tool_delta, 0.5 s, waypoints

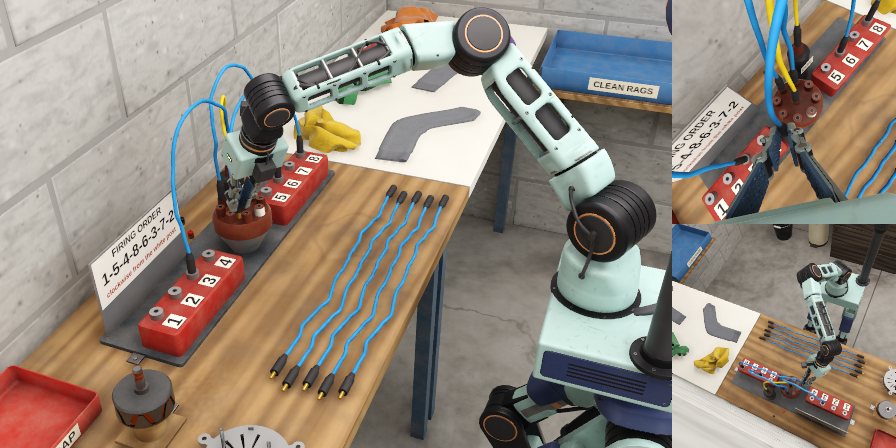R -196 752 1190, -29 88 37, 83 4 55, 14. Base. Camera 924, -1 56 83, 100 2 0

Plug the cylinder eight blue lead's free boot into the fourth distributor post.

R555494529498521488486
